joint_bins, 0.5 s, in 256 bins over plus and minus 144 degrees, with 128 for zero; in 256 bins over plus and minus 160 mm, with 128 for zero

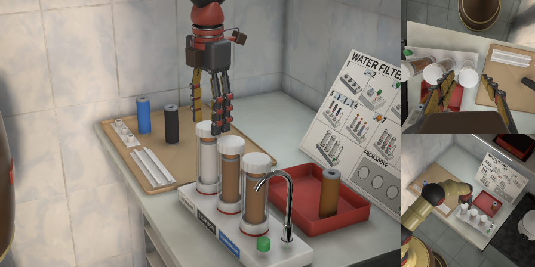R joints -7 24 41 81 0 33 164, 608 68 1010, 0 0 -100, -38 92 0, 68. Torso joints 426. Base. Camera 329 -956 1471, 22 88 -42, 97 -25 -1

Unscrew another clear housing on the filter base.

133 127 126 127 128 131 124 131 128 128 128 128
